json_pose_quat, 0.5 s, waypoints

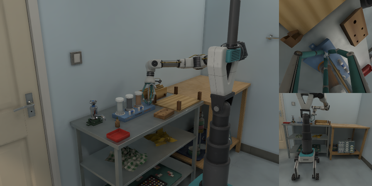R 590 1 865, -18 29 -94, -38 86 34, 18, tips 0 -15 197, 14 9 199, -13 9 198. Base. Camera -599 1311 1506, 67 -68 -30, -72 -70 -1
{"arm": {"position": [0.590, 0.001, 0.865], "rotation": [0.056, 0.209, -0.963, -0.163], "gripper": 0.018, "thumb": [0.000, -0.015, 0.197], "index": [0.014, 0.009, 0.199], "middle": [-0.013, 0.009, 0.198]}, "base": [0.000, 0.000, 0.000]}

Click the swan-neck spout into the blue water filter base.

{"arm": {"position": [0.588, 0.003, 0.873], "rotation": [0.057, 0.209, -0.962, -0.165], "gripper": 0.005, "thumb": [0.000, -0.012, 0.196], "index": [0.010, 0.006, 0.197], "middle": [-0.007, 0.005, 0.197]}}
